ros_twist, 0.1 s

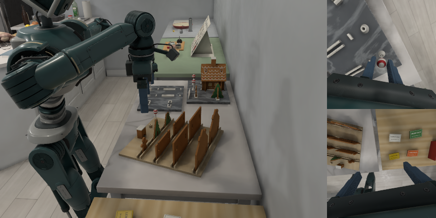R 401 -359 385, 0 0 -100, 0 -100 0, 110. L 372 568 75, 0 -1 -100, -61 79 0, 30. Base. Camera 455 -1082 722, 0 89 -46, 100 -2 -4

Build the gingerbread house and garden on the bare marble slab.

right_twist: {linear: {x: 0.000, y: 0.000, z: 0.000}, angular: {x: 0.00, y: 0.00, z: 0.00}}
right_gripper: {position: 0.110}
left_twist: {linear: {x: 0.000, y: 0.000, z: 0.000}, angular: {x: 0.00, y: 0.00, z: 0.00}}
left_gripper: {position: 0.036}
cmd_vel: {linear: {x: 0.000, y: 0.000}, angular: {z: 0.00}}
